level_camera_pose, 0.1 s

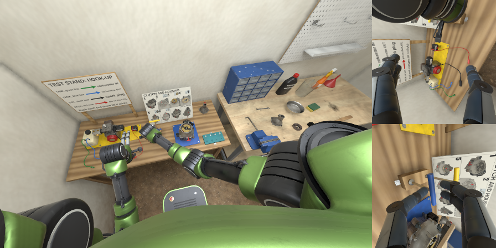R -248 841 459, -15 68 71, -15 -73 67, 24, tips 0 -21 146, 12 20 147, -12 20 147. L -327 687 285, -21 64 74, 18 76 -62, 126, tips 0 75 145, 12 -74 147, -12 -74 147. Base. Head -12 58. Camera 1834, 0 85 53, 100 0 0
R438710365485568571485427567024t500500500i500500500m500500500 L418672321479564574518576438126t500500500i500500500m500500500 B500500500 E500500

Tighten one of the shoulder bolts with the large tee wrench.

R438714367484568572485427566024
